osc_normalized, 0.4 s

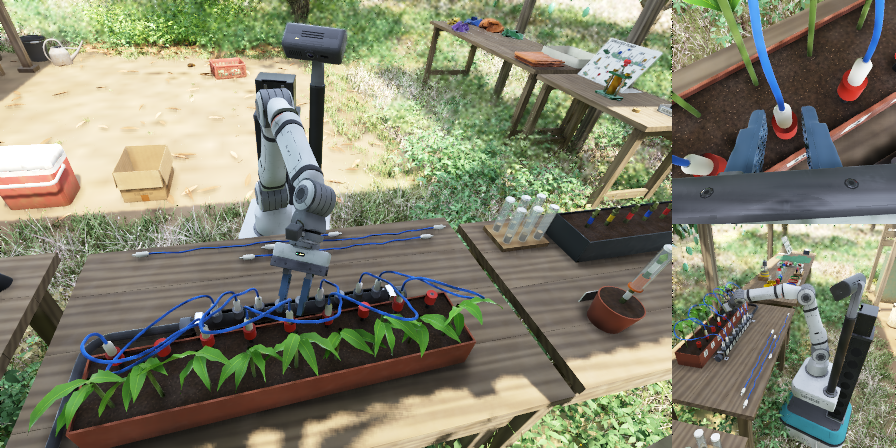R 690 147 152, 70 -15 -70, -20 -98 1, 28. Base. Camera 1111 208 726, -77 3 -64, -2 100 6

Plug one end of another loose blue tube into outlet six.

[-0.202, 0.016, 0.171, -0.103, 0.104, 0.116, 0.49, 0.000, 0.000, 0.000]
